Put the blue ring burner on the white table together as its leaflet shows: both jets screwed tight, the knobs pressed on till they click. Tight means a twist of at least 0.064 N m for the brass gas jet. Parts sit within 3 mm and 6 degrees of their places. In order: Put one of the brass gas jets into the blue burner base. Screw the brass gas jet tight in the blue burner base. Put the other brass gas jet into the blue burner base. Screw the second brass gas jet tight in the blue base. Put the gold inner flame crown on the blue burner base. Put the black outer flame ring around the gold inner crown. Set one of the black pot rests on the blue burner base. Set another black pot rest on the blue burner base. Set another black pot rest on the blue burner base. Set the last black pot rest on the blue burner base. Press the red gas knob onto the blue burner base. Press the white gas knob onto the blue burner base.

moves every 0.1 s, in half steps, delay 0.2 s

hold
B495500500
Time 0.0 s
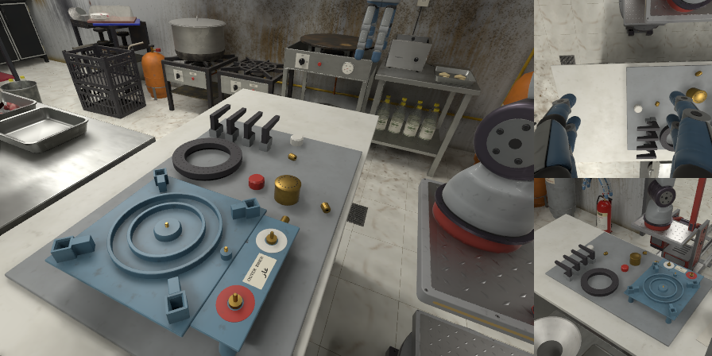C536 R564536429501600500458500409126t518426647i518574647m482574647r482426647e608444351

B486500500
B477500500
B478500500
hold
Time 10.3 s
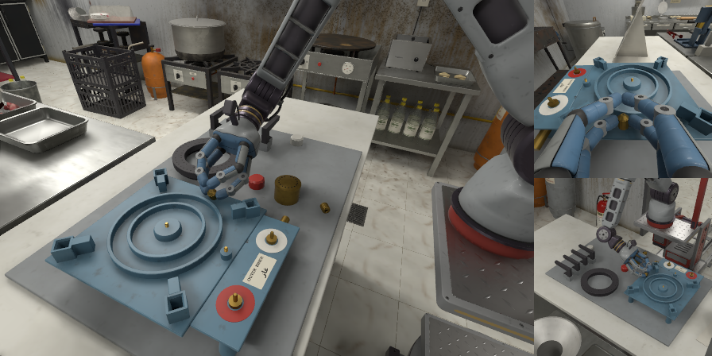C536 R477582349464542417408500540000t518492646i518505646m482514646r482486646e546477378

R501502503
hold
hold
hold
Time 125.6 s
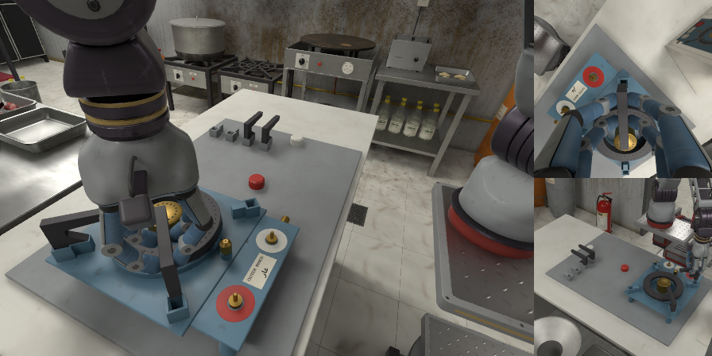C536 R471566300500600501406501465008t518487646i518511646m482512646r482488646e555466325

R500498500
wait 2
R500500500
R499504502499502502500
R499510502
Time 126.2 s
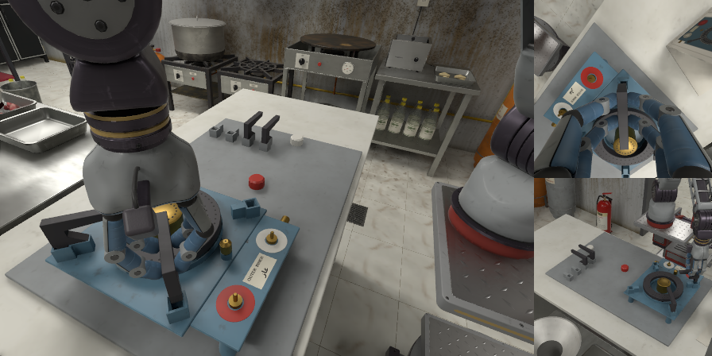C536 R472567300500600500406500466008t518487646i518511646m482512646r482488646e554466325

R499510502
R500512500
R500510500
R500512500
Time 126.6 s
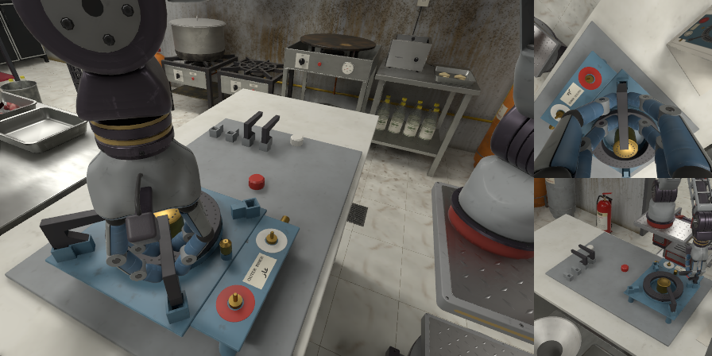C536 R471569300499600500406500466008t518487646i518511646m482512646r482488646e554467325

R500512500
R500512500
R500510500
R500510500
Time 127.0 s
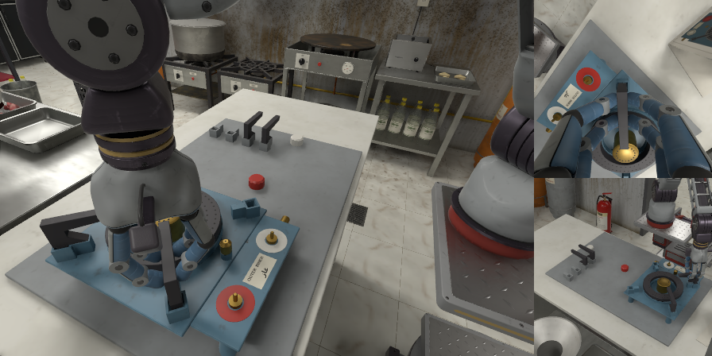C536 R471572300499600500406499466008t518487646i518511646m482512646r482488646e553467325

R500512500t500515492i500478489
R499510502
hold
hold
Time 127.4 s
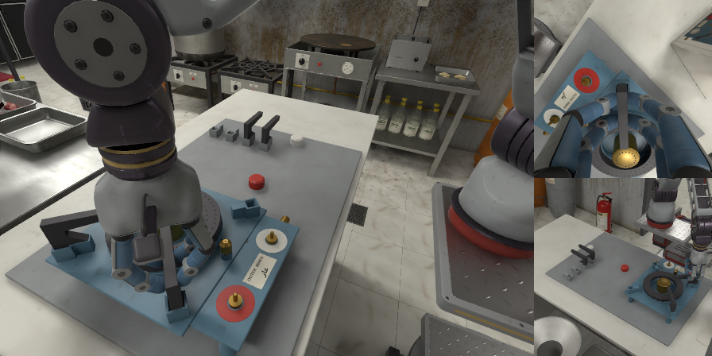C536 R471574300500600500406500466008t518488646i518512646m482512646r482488646e552468325

Rt500509497i500487495m500487495r500514495
R500502500t500501500i500499500m500499500r500501500
R500500500t500499500i500501500m500501500r500499500
hold
R499500502t500499499i500500499m500500499r500500499
Ri500501500m500501500r500499500
Rt500496500i500504500m500504500r500496500
Rt500494501i500507500m500507500r500493500
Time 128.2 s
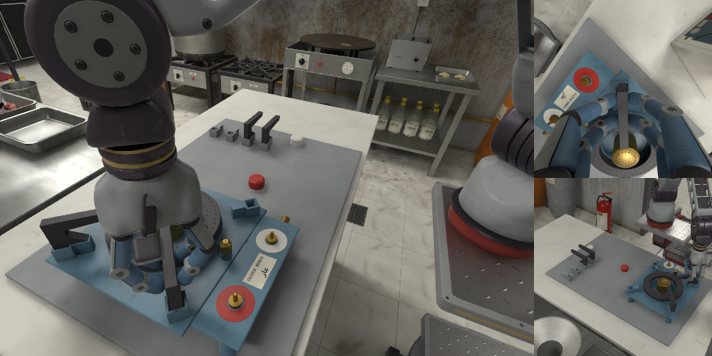C536 R471574300499600500406500466013t518485645i518514646m482514646r482486646e552468325

Rm500506500r500494500
R501498498t500498501i500504500m500503500r500497500
R502478501
R502454505500502500500
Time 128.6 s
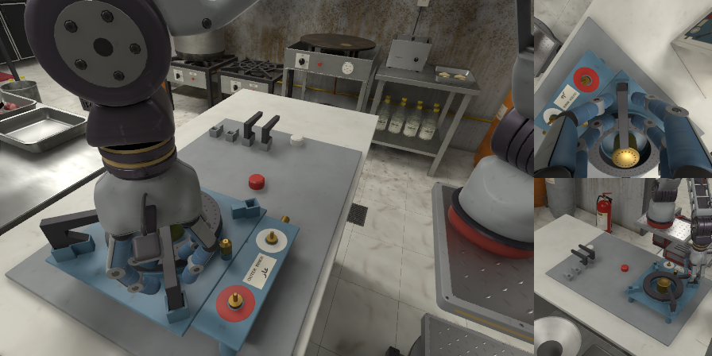C536 R471574300499600500406500466024t518480646i518520646m482520646r482480647e552468325

R505446527500506500500
R509458555500510500500
R515478591500514500500t500499500
R519498616500520500500
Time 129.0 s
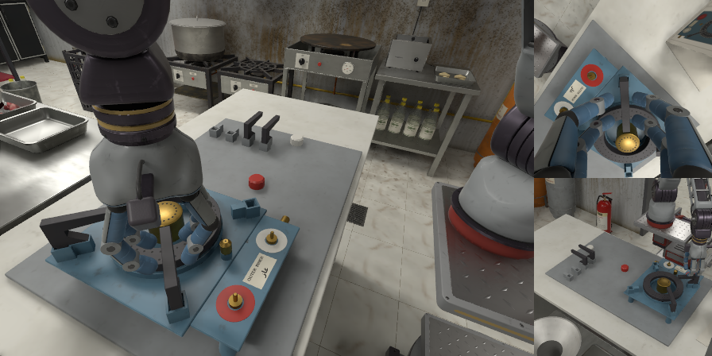C536 R472566303499600500405499469024t518480647i518521646m482520646r482480647e555465326

R520510634501522498500
R524510637501524498500
R524510637500524500500
R524510635500522500500
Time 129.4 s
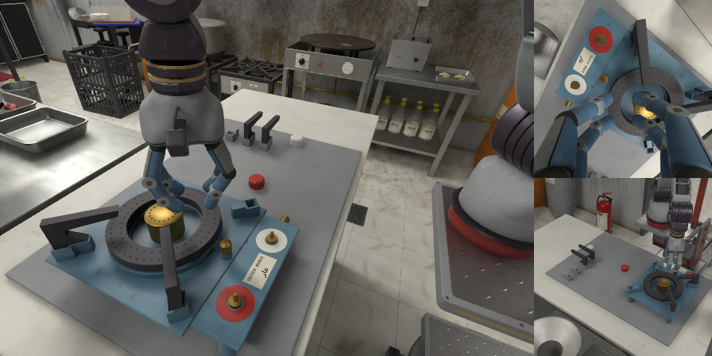C536 R475565327500600500402500482025t518479647i518521646m482520646r482480647e559461336

R522512634500522500500
R522510636503524499500
R522510636503524499500
R522510636502522501500
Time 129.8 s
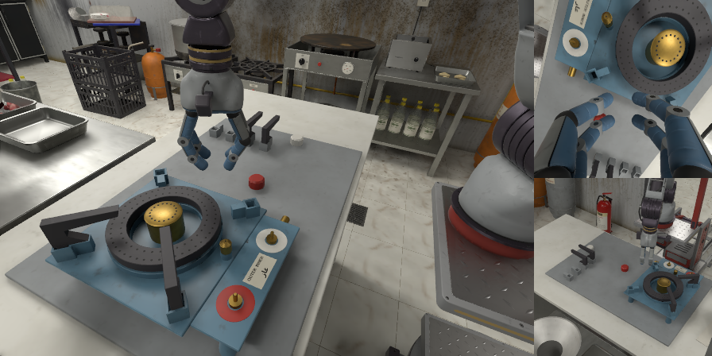C536 R480568355500600499400500498025t518479647i518521646m482520646r482480647e562459348

R522512634500522500500
R522510634500524500500
R522512636503524499500
R524510637503522499500
